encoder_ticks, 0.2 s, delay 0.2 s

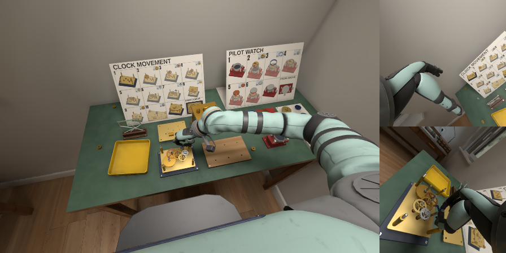R joints 45 47 -67 110 72 -50 12, 377 -53 92, 2 7 -100, 34 94 7, 1, tips 14 29 90, 15 47 92, 5 38 53. L joints 111 62 -69 82 121 -107 79, 536 194 565, 0 0 -100, -100 0 0, 81, tips 13 10 103, 18 -89 104, 3 -90 105. Torso joints 380. Base. Head -12 53. Camera 75 -15 652, 57 -12 -81, -21 -98 0
2555,2581,1290,3301,2867,1484,2180,1,14,29,90,15,47,92,5,38,53,3310,2751,1262,2979,3424,835,2949,81,13,10,103,18,-89,104,3,-90,105,380,0,0,2048,1912,2655

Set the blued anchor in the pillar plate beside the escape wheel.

2534,2558,1293,3302,2787,1444,2271,0,15,35,88,17,41,88,5,38,53,3310,2752,1262,2979,3424,835,2949,81,13,10,103,18,-89,104,3,-90,105,380,0,0,2048,1913,2655
